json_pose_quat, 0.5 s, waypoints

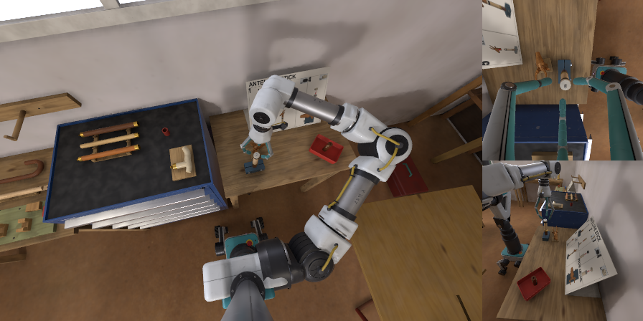R 482 -140 1007, 0 0 -100, -89 46 0, 52, tips 0 -33 200, 28 16 200, -28 16 200. Base. Camera 183 -17 1713, 35 -6 -93, -18 -98 0
{"arm": {"position": [0.482, -0.140, 1.007], "rotation": [0.000, 0.520, -0.854, 0.000], "gripper": 0.052, "thumb": [0.000, -0.033, 0.200], "index": [0.028, 0.016, 0.200], "middle": [-0.028, 0.016, 0.200]}, "base": [0.000, 0.000, 0.000]}

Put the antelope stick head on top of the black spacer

{"arm": {"position": [0.555, -0.159, 0.977], "rotation": [-0.001, 0.671, -0.741, -0.001], "index": [0.027, 0.016, 0.200], "middle": [-0.027, 0.016, 0.199]}, "base": [0.000, 0.001, 0.000]}
